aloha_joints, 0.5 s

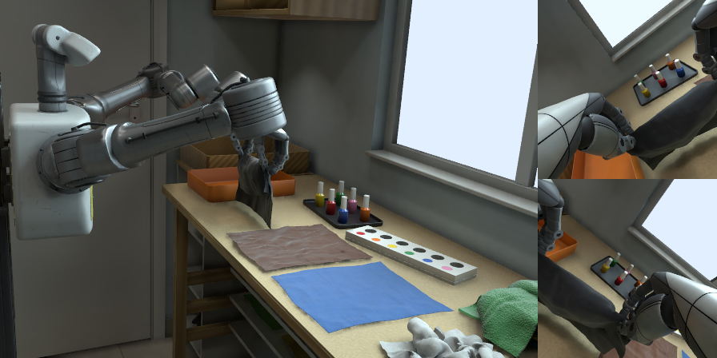R joints 101 62 -80 132 71 -80 92, 577 -93 165, 0 0 -100, 100 6 0, 0, tips 18 47 134, 25 67 134, 6 57 138, -12 56 132. L joints 95 58 -70 133 70 -93 99, 566 95 166, 0 0 -100, -100 -6 0, 2, tips 20 -56 132, 24 -70 135, 7 -78 134, -11 -72 131. Torso joints 529. Base. Camera -28 -1441 517, 40 88 -25, 92 -40 5
[1.651, 1.018, -1.222, 2.325, 1.226, -1.619, 1.722, 0.02, 0.020, -0.056, 0.132, 0.024, -0.070, 0.135, 0.007, -0.078, 0.134, -0.011, -0.072, 0.131, 1.767, 1.081, -1.392, 2.301, 1.235, -1.394, 1.609, 0.00, 0.018, 0.047, 0.134, 0.025, 0.067, 0.134, 0.006, 0.057, 0.138, -0.012, 0.056, 0.132, 0.529, 0.000, 0.000, 0.000]

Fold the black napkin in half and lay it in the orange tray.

[1.773, 0.896, -1.258, 2.299, 1.343, -1.770, 2.023, 0.00, 0.020, -0.063, 0.129, 0.024, -0.065, 0.134, 0.007, -0.078, 0.134, -0.011, -0.072, 0.131, 1.736, 1.180, -1.370, 2.230, 1.298, -1.212, 1.254, 0.00, 0.019, 0.059, 0.129, 0.024, 0.065, 0.134, 0.006, 0.047, 0.133, -0.012, 0.056, 0.132, 0.529, 0.000, 0.000, 0.000]
